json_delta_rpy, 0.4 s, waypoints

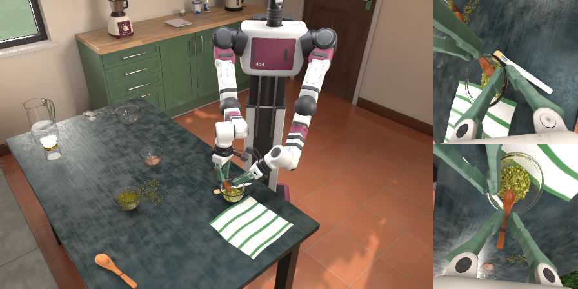R 495 -173 91, -1 -1 -100, 89 -46 0, 8. L 475 -116 49, 0 -75 -67, -93 25 -28, 3. Camera 1538 -83 963, -82 -9 -57, -10 99 -1

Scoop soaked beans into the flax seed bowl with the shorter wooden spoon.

{"right": {"position": {"x": 5.1, "y": 8.3, "z": -16.4}, "rotation": {"roll": 0.1, "pitch": 0.0, "yaw": 0.0}, "grip": 0.05}, "left": {"position": {"x": -0.2, "y": 0.1, "z": 1.1}, "rotation": {"roll": 0.0, "pitch": -0.5, "yaw": 0.1}, "grip": 0.00}}
